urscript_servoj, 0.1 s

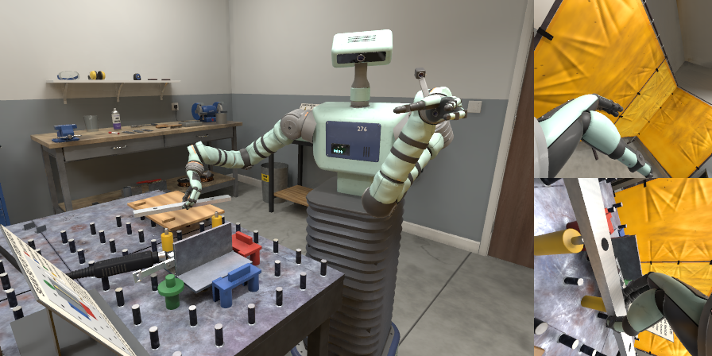R joints -3 54 21 109 98 -74 -54, 444 -460 918, 52 -27 -81, 45 89 -1, 25, tips 14 20 104, 18 57 105, 3 57 106. L joints 61 -10 30 135 21 -106 97, 532 258 1266, 88 -46 -8, -47 -88 -5, 81, tips 13 10 103, 18 -89 104, 3 -89 105. Torso joints 250. Base. Camera 1181 337 1313, -81 -51 -28, -53 85 -1
servoj([-0.0500, 0.9460, 0.3730, 1.8956, 1.7096, -1.2906, -0.9424]) # right
rq_move(177) # right
set_thumb([0.014, 0.020, 0.104]) # right
set_index([0.018, 0.057, 0.105]) # right
set_middle([0.003, 0.057, 0.106]) # right
servoj([1.0619, -0.1793, 0.5177, 2.3475, 0.3613, -1.8577, 1.6895]) # left
rq_move(0) # left
set_thumb([0.013, 0.010, 0.103]) # left
set_index([0.018, -0.089, 0.104]) # left
set_middle([0.003, -0.089, 0.105]) # left
set_torso([0.250])
set_base([0.000, 0.000, 0.0000])

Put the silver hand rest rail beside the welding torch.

servoj([0.0055, 0.9732, 0.3227, 1.8777, 1.8415, -1.3373, -1.0385]) # right
rq_move(224) # right
set_thumb([0.014, 0.038, 0.099]) # right
set_index([0.017, 0.045, 0.102]) # right
set_middle([0.004, 0.049, 0.103]) # right
servoj([1.0614, -0.1795, 0.5183, 2.3486, 0.3625, -1.8584, 1.6892]) # left
set_base([0.000, 0.000, -0.0001])
